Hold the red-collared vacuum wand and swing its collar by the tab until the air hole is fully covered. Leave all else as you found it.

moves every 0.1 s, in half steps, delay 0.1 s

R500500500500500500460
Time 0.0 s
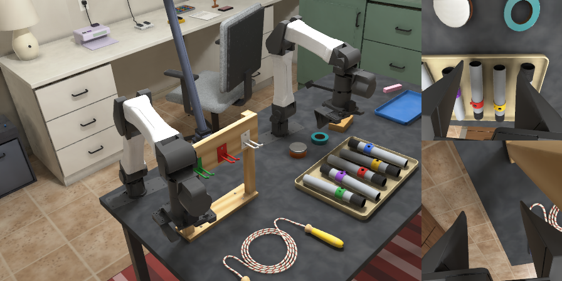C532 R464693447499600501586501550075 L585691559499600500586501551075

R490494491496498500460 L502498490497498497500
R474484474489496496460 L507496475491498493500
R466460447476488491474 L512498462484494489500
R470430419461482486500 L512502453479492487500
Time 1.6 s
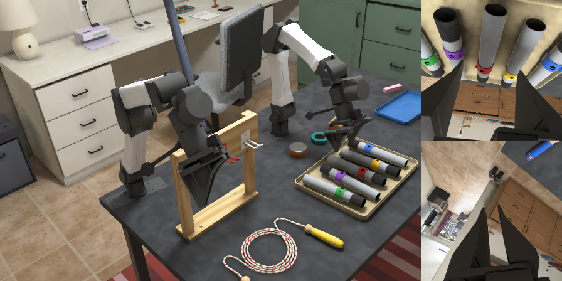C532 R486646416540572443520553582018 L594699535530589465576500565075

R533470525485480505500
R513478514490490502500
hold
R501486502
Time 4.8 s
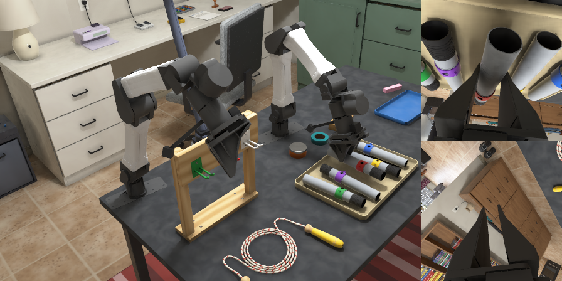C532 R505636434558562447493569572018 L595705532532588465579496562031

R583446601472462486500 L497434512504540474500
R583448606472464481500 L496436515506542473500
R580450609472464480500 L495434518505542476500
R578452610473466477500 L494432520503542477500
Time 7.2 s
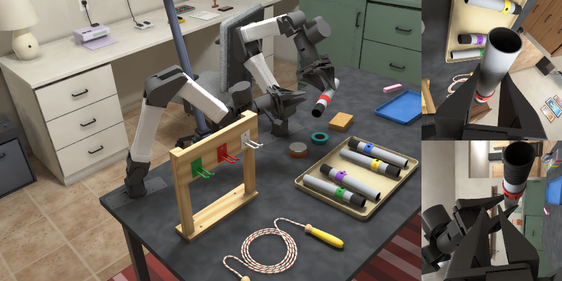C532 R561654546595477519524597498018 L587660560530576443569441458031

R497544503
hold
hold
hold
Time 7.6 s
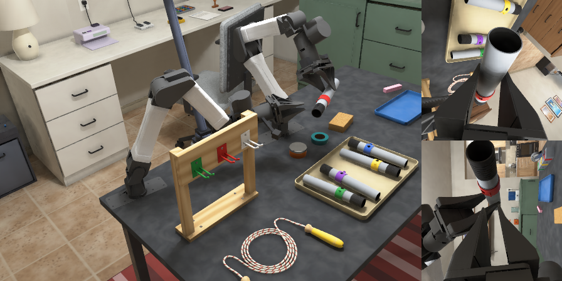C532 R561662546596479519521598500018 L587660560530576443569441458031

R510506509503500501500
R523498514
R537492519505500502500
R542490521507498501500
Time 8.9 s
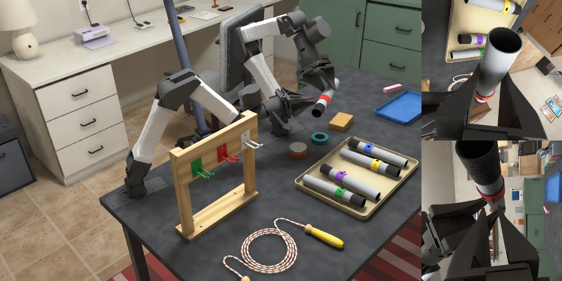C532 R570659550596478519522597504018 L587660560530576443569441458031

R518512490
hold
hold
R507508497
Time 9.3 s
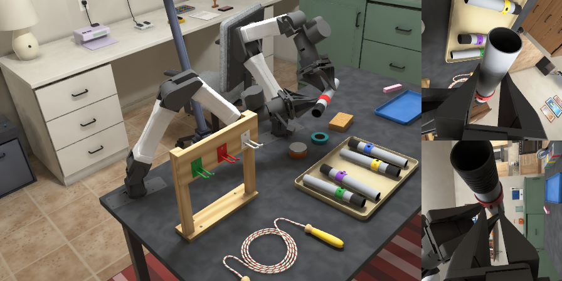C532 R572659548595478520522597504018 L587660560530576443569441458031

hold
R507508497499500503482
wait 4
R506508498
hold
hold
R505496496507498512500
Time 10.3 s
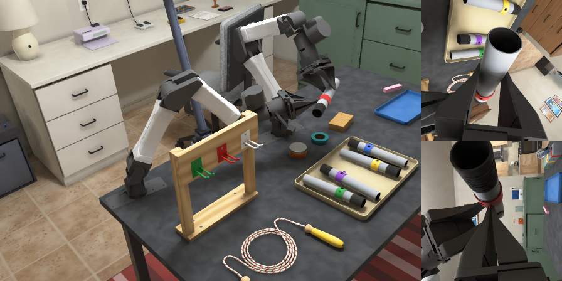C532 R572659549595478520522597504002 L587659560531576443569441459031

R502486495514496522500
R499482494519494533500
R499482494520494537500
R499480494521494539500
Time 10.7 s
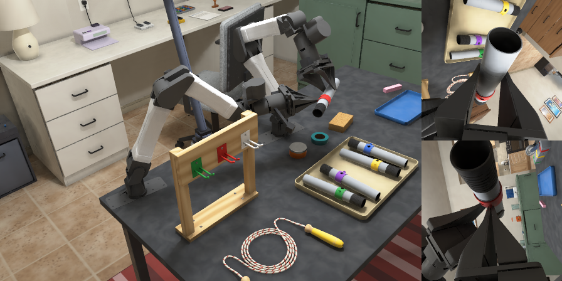C532 R572658549597491521507599513002 L587659560531576443569441459031

R499480494521494539500
R499480494520494537500
R499482494520494537500
R499490494519494538500
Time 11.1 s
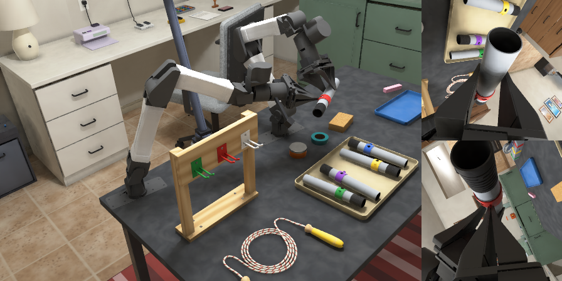C532 R572657549596513525480595525002 L587659560531576443569441459031

R501498493519494538500
R503500492519494540500
R508500492519494540500
R506502493518494536500
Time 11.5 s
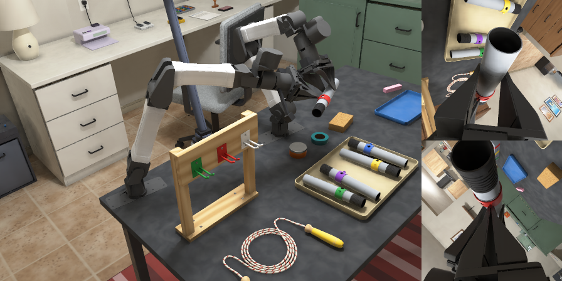C532 R573655548588535533454581537002 L587660560530576442570441459031

R505502491515494530500
R503504492509496520500
hold
hold
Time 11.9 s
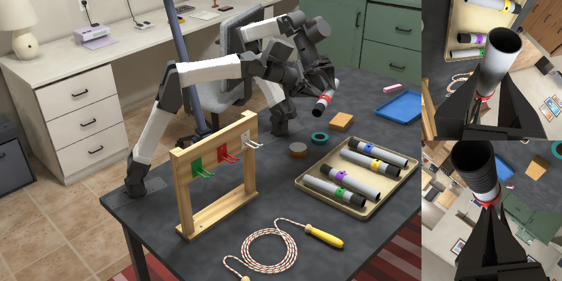C532 R573655548581544538443572540002 L586660560530576442570441459031

R500496496503502501534
R497488497502502499500
R484482494
R468472486500500500500
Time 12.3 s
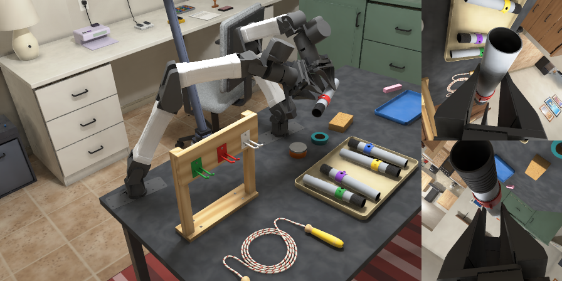C532 R573654548582544537443571541036 L586660560530576442569441459031

R446442480
R432410475501498497500 L501496497497500499500
R430394474500498496500 L505514482498490505500
R436396473 L512536462497478512500
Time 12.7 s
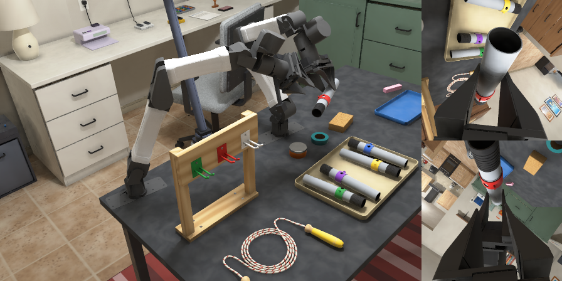C532 R562642544581544538442571541036 L587660559530576443571442461031

R448408475 L518558442494462520500
R457424477500500500500 L524570429492452527500
R465438480 L521572428491446530500
R477448486 L519572433490446528500
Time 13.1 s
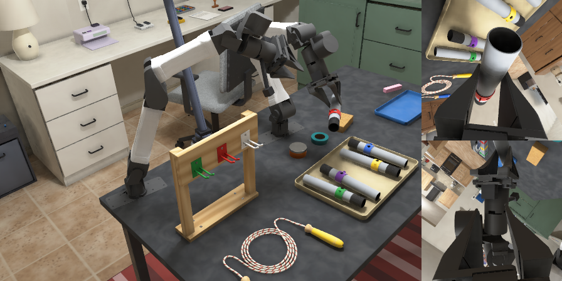C532 R555629540581544538442571541036 L590671549533579448586452482031

R490476491 L514572442490446528500
R500500496 L514570446490444528500
R504514498 L515568454491442530500
L515566463491444530500
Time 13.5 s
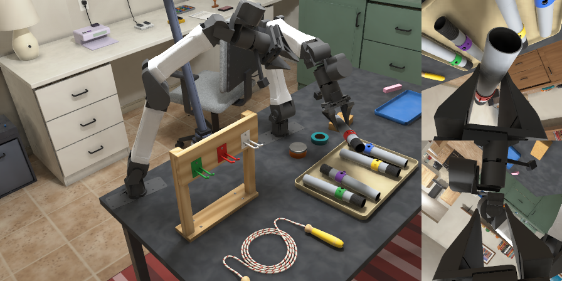C532 R552623539582543538443572541036 L593684538535582456594471520031

R504506498499498503500 L508562468491446530500
L507560471489444529500
L506554478490450526500
R501506497 L506548484492456523500
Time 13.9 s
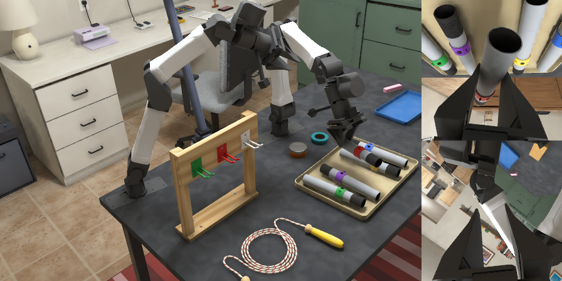C532 R552624539581544538443571540036 L594697532532587463582494557031

L502546490496472515500
L501546493
L501532497499496503500
L501516497
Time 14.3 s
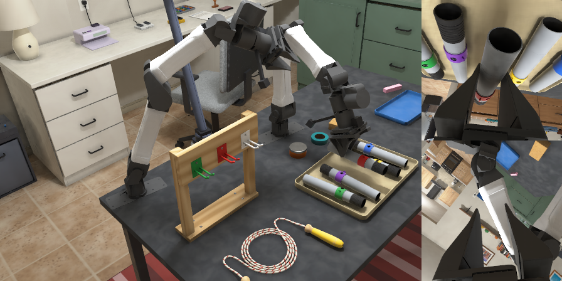C532 R552624539582544538443571540036 L594704531531589466574500567031

hold
hold
L502522499498500501500
L501540502
L502554506
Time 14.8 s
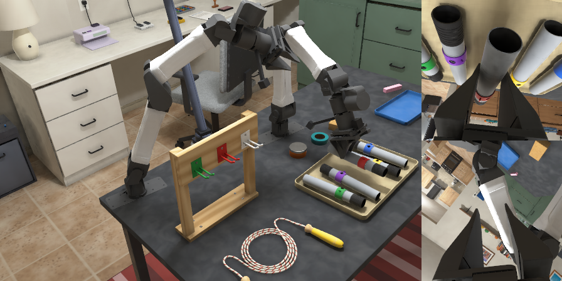C532 R552624539582544538443571540036 L595706530531589465574500567031

L504554505
L507542501
L504526498
hold
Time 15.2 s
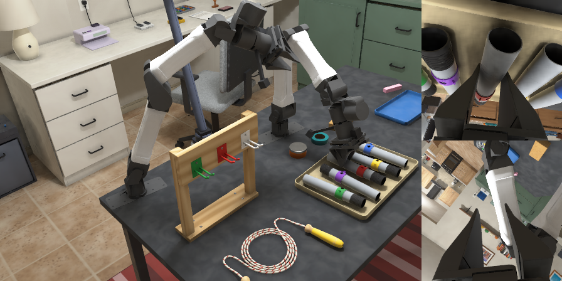C532 R552624539582544538443571540036 L595715531531589466574500567031

L502508499
L500506500500502500500
L500506500
hold
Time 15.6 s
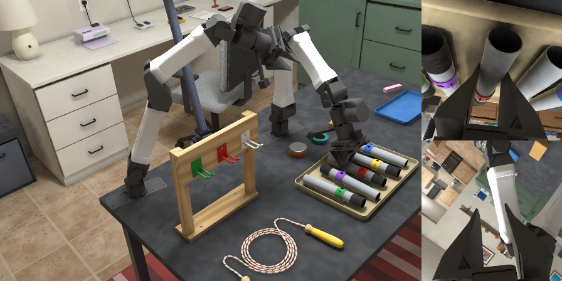C532 R552623539582544538443571540036 L595715531531588465574500567031

L498506501500500500523
hold
L501506502
hold
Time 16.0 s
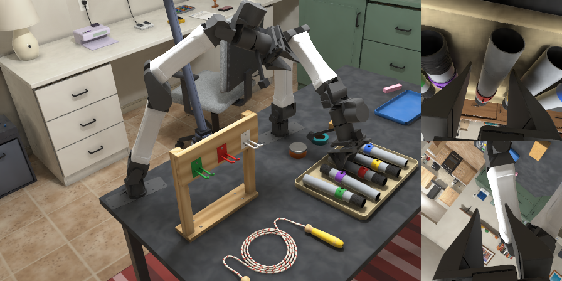C532 R552624539582544538443571540036 L595716531531588465574500567054

L500500500
L501474497499500498500
L501444497497500497500
L500412500
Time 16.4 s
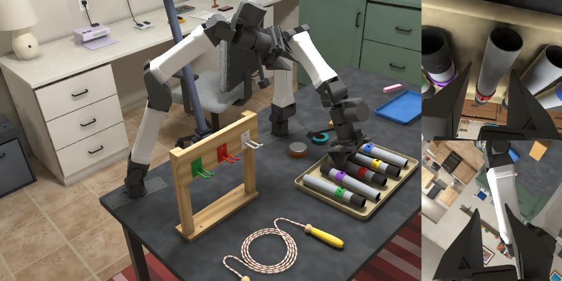C532 R552624539582544538443571540036 L595714531531589466575500567054

L494398507
L488402512
L483414516498500496521
L483436516
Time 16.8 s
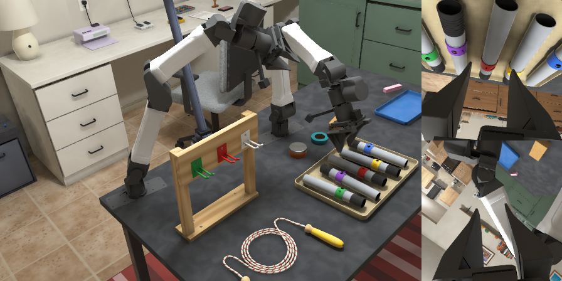C532 R552624539582544538443571540036 L593695533532588464575500567063

L487454514
L492474508497498499500
hold
L499488498
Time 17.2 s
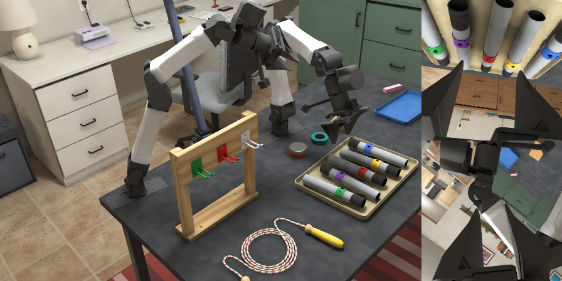C532 R552623539582544538443571540036 L591690535532588464574500567075

hold
hold
hold
hold
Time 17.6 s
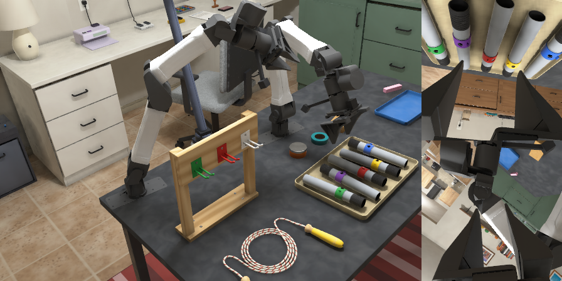C532 R552623539582544538443571540036 L591690535532588464574500567075

hold
hold
hold
hold
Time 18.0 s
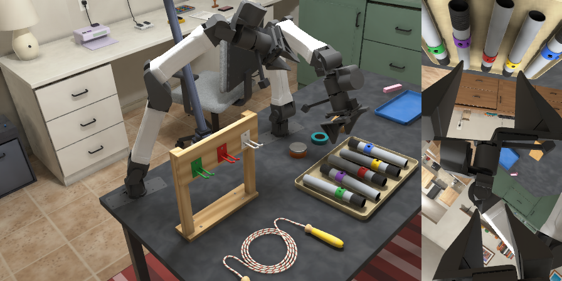C532 R552623539582544538443571540036 L591690535532588464574500567075

done
